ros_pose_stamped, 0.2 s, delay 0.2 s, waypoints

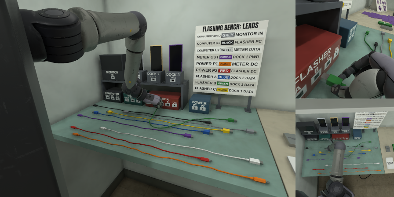R 338 -571 35, 36 -51 -78, -78 -62 4, 3, tips 13 29 104, 13 51 105, 6 38 52, -8 37 47. Base. Camera -380 -160 362, 85 -41 -33, -45 -89 -5
pose: {position: {x: 0.3379, y: -0.5707, z: 0.0346}, orientation: {x: 0.852, y: -0.405, z: 0.289, w: 0.161}}
gripper: {position: 0.0034}
thumb: {thumb_x: 0.0131, thumb_y: 0.0286, thumb_z: 0.1042}
index: {index_x: 0.0129, index_y: 0.0514, index_z: 0.1051}
middle: {middle_x: 0.0057, middle_y: 0.0378, middle_z: 0.0523}
ring: {ring_x: -0.0085, ring_y: 0.0366, ring_z: 0.0469}
base: {forward: 0.0000, left: 0.0000, turn_left: 0.000}

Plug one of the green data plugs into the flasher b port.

pose: {position: {x: 0.3401, y: -0.5744, z: 0.0343}, orientation: {x: 0.850, y: -0.407, z: 0.291, w: 0.163}}
gripper: {position: 0.0000}
thumb: {thumb_x: 0.0142, thumb_y: 0.0379, thumb_z: 0.1012}
index: {index_x: 0.0150, index_y: 0.0421, index_z: 0.1021}
ring: {ring_x: -0.0084, ring_y: 0.0357, ring_z: 0.0468}
base: {forward: -0.0002, left: -0.0002, turn_left: 0.000}
